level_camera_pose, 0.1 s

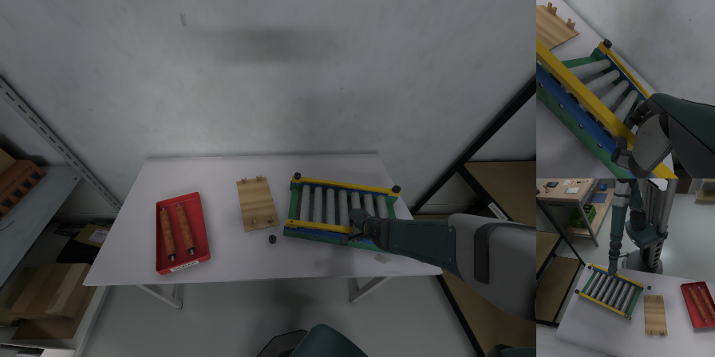R 282 645 326, 5 100 -1, 12 0 99, 5, tips 18 32 107, 18 60 108, 6 45 63. Base. Head 48 49. Camera 742, 0 75 66, 100 0 0
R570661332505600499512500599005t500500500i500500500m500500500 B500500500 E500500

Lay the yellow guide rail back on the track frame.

R570663332505600499512500599000t501521487i504480487
